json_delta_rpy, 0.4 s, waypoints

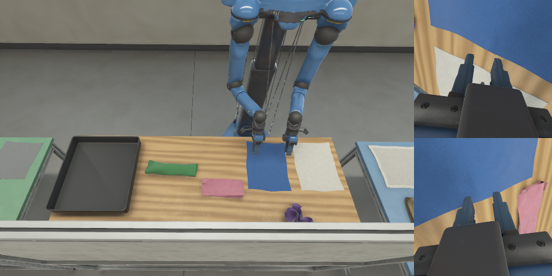R 483 -90 82, 51 0 -86, 86 1 51, 31. L 485 108 83, 51 -1 -86, -86 1 -51, 29. Base. Camera 1160 -381 1278, -54 0 -84, -2 100 1

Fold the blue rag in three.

{"right": {"position": {"x": 80.2, "y": -7.0, "z": -24.6}, "rotation": {"roll": 0.1, "pitch": 20.3, "yaw": 0.1}, "grip": 0.36}, "left": {"position": {"x": 82.0, "y": -22.5, "z": -24.2}, "rotation": {"roll": 0.2, "pitch": 20.2, "yaw": 0.6}, "grip": 0.35}, "base": {"forward": 0.4, "left": -0.2, "turn_left": 0.0}}
